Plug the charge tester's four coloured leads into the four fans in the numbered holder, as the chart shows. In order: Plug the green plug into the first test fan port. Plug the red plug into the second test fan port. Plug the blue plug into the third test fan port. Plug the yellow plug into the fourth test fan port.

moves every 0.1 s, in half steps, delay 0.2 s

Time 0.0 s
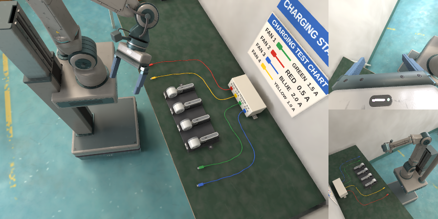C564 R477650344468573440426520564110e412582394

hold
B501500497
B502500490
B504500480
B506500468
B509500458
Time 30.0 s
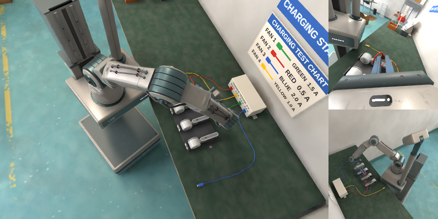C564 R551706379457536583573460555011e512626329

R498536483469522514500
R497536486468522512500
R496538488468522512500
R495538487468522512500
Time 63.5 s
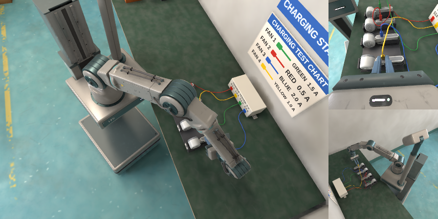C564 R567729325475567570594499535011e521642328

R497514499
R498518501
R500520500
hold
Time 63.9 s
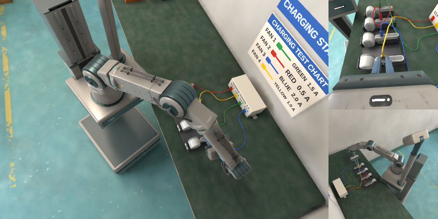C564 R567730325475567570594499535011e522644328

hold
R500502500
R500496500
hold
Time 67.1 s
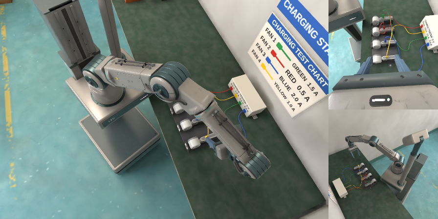C564 R566697315478576561594499535066e514625332

hold
hold
hold
hold
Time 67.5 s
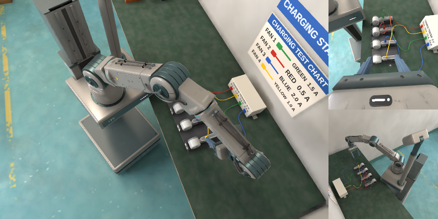C564 R566697315478576561594499535066e514625332

done
